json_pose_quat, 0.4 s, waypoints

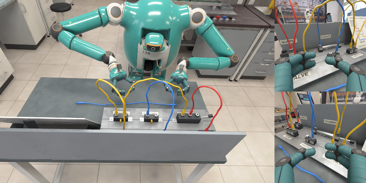R 455 -146 116, 82 49 -31, 53 -85 6, 21, tips 0 -19 130, 12 19 130, -12 18 131. L 451 87 125, 93 -35 -12, -36 -93 -9, 21, tips 0 20 130, 12 -18 130, -12 -18 131. Base. Camera 1023 -128 704, -70 4 -71, 0 100 5
{"right": {"position": [0.455, -0.146, 0.116], "rotation": [0.138, -0.772, -0.239, -0.572], "gripper": 0.021, "thumb": [0.000, -0.019, 0.130], "index": [0.012, 0.019, 0.130], "middle": [-0.012, 0.018, 0.131]}, "left": {"position": [0.451, 0.087, 0.125], "rotation": [0.086, 0.731, -0.167, 0.656], "gripper": 0.021, "thumb": [0.000, 0.020, 0.130], "index": [0.012, -0.018, 0.130], "middle": [-0.012, -0.018, 0.131]}, "base": [0.000, 0.000, 0.000]}

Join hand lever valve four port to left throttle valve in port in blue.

{"right": {"position": [0.441, -0.190, 0.119], "rotation": [0.214, -0.762, -0.415, -0.448], "thumb": [0.000, -0.020, 0.130], "index": [0.012, 0.018, 0.130], "middle": [-0.012, 0.018, 0.130]}, "left": {"position": [0.436, 0.092, 0.125], "rotation": [0.208, 0.711, -0.317, 0.592], "index": [0.012, -0.019, 0.131], "middle": [-0.012, -0.018, 0.130]}}
